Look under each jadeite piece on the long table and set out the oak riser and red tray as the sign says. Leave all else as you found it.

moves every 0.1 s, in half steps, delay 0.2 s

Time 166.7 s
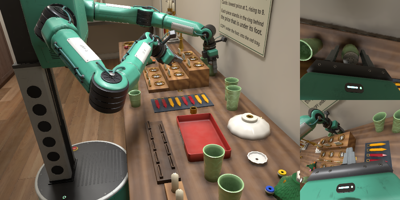C527 R533591525567553552538536415000e470570408 L585630589517598503514500401070e492556625

L496498501500500500469
hold
hold
hold
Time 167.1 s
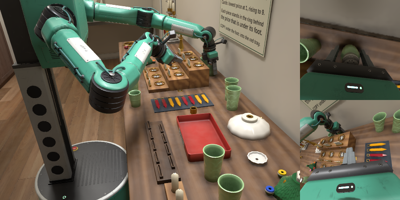C527 R533591525567553552538536415000e470570408 L585632589517598503514500401069e492557624

hold
hold
L499468501
L499436501
L494412500
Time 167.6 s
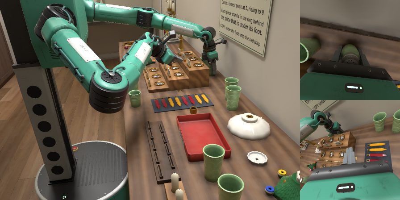C527 R533591525567553552538536415000e470570408 L585632589517599503514500401050e492557624

L486408497496500501500
L477406492492500503500
L463412483489502506500
L440420469483500509500
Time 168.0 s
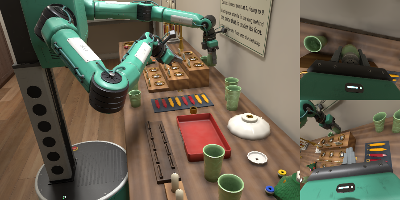C527 R533591525567553552538536415000e470570408 L584614589517599501514498401050e493549629

L421432458475500511500
L405446451469500514500
L396458445466500517500
L394466443466500517500
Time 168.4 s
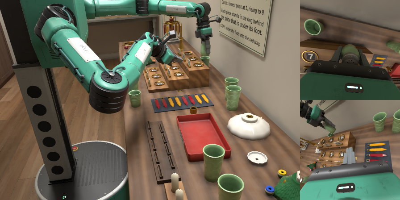C527 R533591525567553552538536415000e470570408 L571599581511599487515485402050e490542640

L394468443466502517500
L391468443465502519500
L392466441463500517500
L394464443465500516500
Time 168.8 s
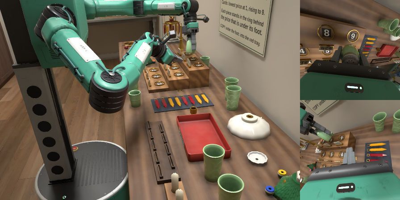C527 R533591525567553552538536415000e470570408 L550592569500593464517465408050e484546653

L394464443465500516500
L394464443466500517500
L396466445466500517500e477538520
L412470455469500514500e479532519
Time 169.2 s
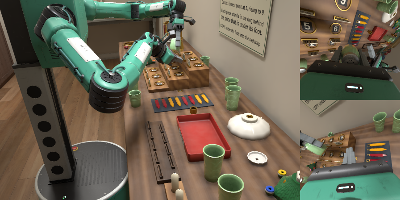C527 R533591525567553552538536415000e470570408 L528585557491581442522445419050e479553661

L432476464476500510500
L462486479487500507500
hold
hold
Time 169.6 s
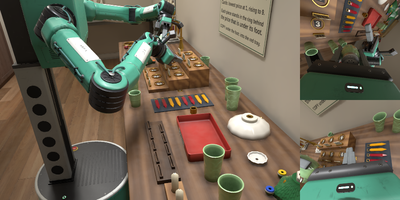C527 R533591525567553552538536415000e470570408 L512580548485568429527433431050e474559665

L497498500
L500498506
L519504521511500494500
L543512539523500489500
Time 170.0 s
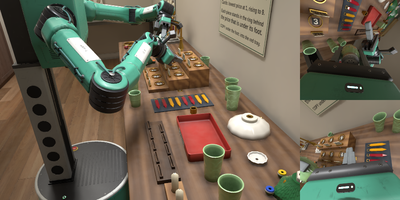C527 R533591525567553552538536415000e470570408 L512580547484568428528433431050e474560665

L560518553531500486500
L567520560535500484500
L567518563538500481500
L567518563538500481500
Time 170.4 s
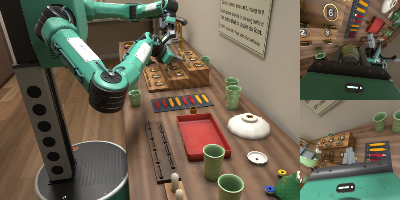C527 R533591525567553552538536415000e470570408 L521583556489580441523444421050e476555664

L568518565538500481500
L567516563537500483500
L567516563537500483500
L568514565537500483500
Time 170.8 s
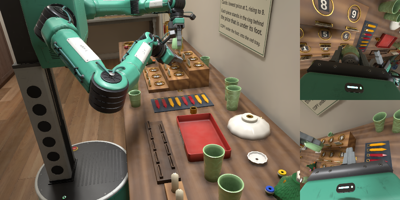C527 R533591525567553552538536415000e470570408 L536587569500593464517465408050e479546662

L570514563538500481500
L568516562535500481500
L553530549528500486500
L536546535520500489500
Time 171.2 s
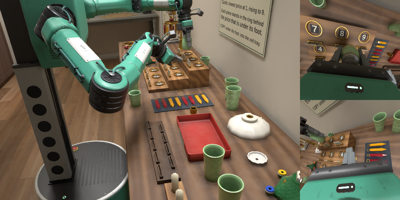C527 R533591525567553552538536415000e470570408 L550590583511599490514488402050e482540658

L516556518511500494500
L504552507
L497532500
hold
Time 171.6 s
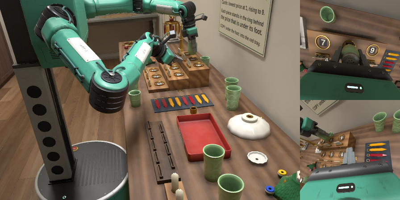C527 R533591525567553552538536415000e470570408 L557600589517599502514500401050e484540655

hold
hold
L499498501
L499502504
L500506506
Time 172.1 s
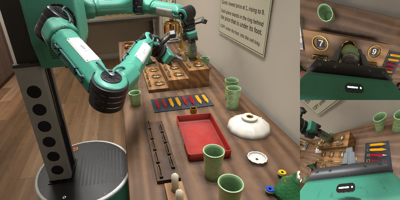C527 R533591525567553552538536415000e470570408 L557603589517599502514500401050e484542654

L500508506
L499508504
L499508501
L497508500
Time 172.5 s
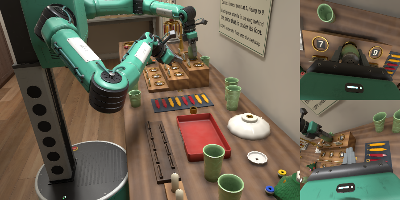C527 R533591525567553552538536415000e470570408 L558605589517599502514500401050e484543654

L497506500
hold
hold
hold
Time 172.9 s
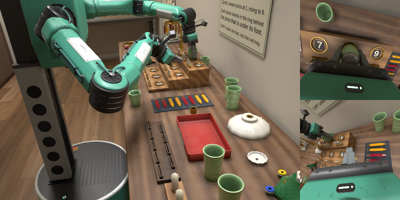C527 R533591525567553552538536415000e470570408 L558607589517598502514500401050e484544654

L496500501500500500520
hold
hold
hold
hold
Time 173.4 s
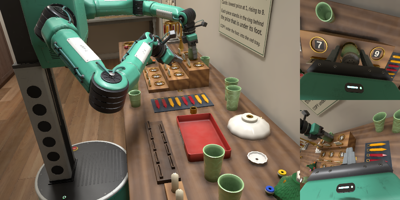C527 R533591525567553552538536415000e470570408 L557607589517599502514500401070e484544654

hold
L499468501
L499438501e501462501
Re503494500 L499414501e503452500
L501412507
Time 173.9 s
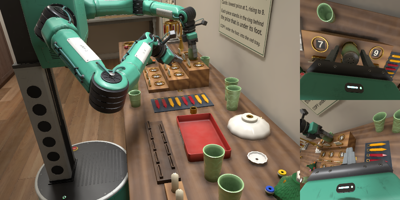C527 R533591525567553552538536415000e470570408 L558603590517599502514500401070e484544654

L523430531
L544464561
L558504577
L560538582
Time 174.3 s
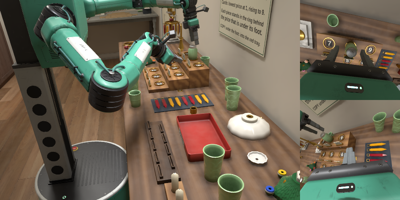C527 R532591525567553552538536415000e470569408 L561588593517599502514500401070e483534655

L556564575
L548578568
L543586559
L537586551
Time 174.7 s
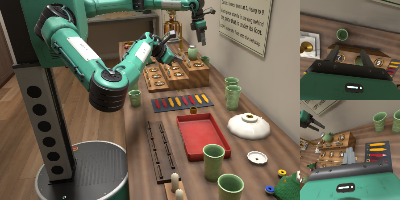C527 R533591525567553552538536415000e470569408 L573597609516599502514499401070e483538655

L523574531
L510560515
L501536504
hold
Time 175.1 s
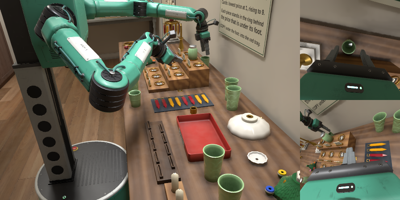C527 R533591525567553552538536415000e470569408 L580615618516599502514500401070e485548651

hold
hold
L499522501
L500548503
R499498501 L499562504
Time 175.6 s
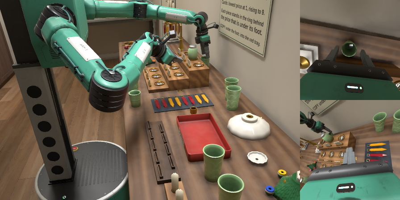C527 R533591525567553552538536415000e470569408 L580617619517599502514500401070e485549651

L499554504
L499532501
hold
hold
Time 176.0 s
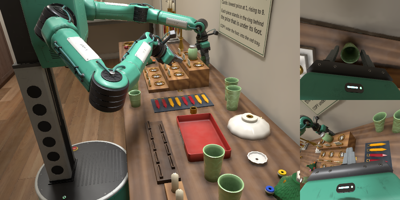C527 R533591525567553552538536415000e470569408 L580628619517599502514500401070e485554649

L497496500501500499471
L499498501
hold
hold
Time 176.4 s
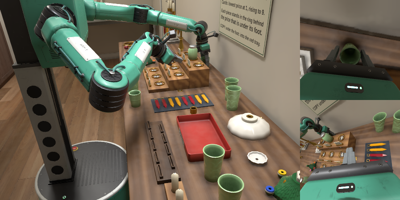C527 R533591525567553552538536415000e470569408 L580629619517599502514500401058e485555648

hold
hold
L497470500
L496440501
L497414500
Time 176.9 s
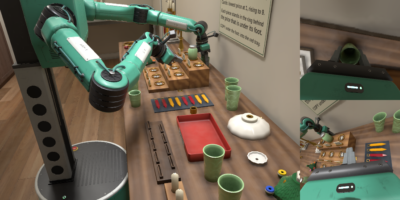C527 R533591525567553552538536415000e470569408 L580629619517598503514500401053e485555648

L496410499
L493406496496500501500
L486406489494500503500
L474406478489500506500
